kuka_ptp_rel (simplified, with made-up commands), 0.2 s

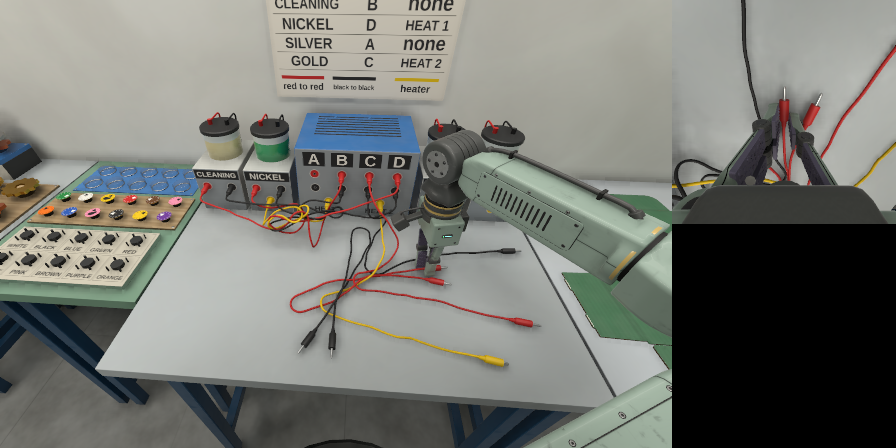R joints 74 102 -86 110 101 -90 117, 669 -156 819, 0 -4 -100, -99 -14 0, 11. Torso joints 564. Base. Camera 240 5 1300, 75 5 -66, 6 -100 0

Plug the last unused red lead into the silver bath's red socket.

PTP_REL {A1 -0.55, A2 1.55, A3 2.85, A4 -0.82, A5 2.36, A6 -2.27, A7 -0.67}
GRIP(0.0)
